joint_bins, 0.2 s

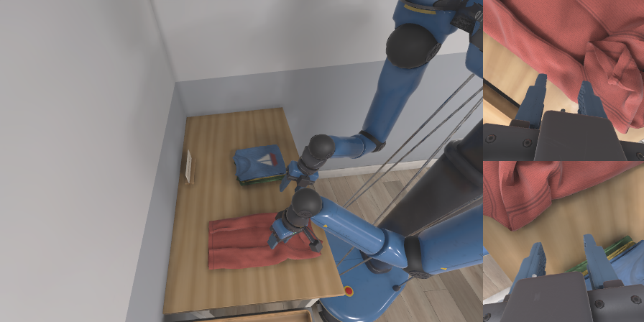R joints -25 -12 134 -8 -103 -58, 381 -110 107, 34 0 -94, 93 -18 34, 50. L joints -26 3 115 -9 -104 -46, 461 66 87, 28 3 -96, -89 -36 -27, 42. Torso joints 661. Base. Camera 563 336 815, -2 -65 -76, -99 11 -6

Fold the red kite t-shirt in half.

116 126 126 124 128 127 137 126 105 154 128 129 104 128 128 128 128 128
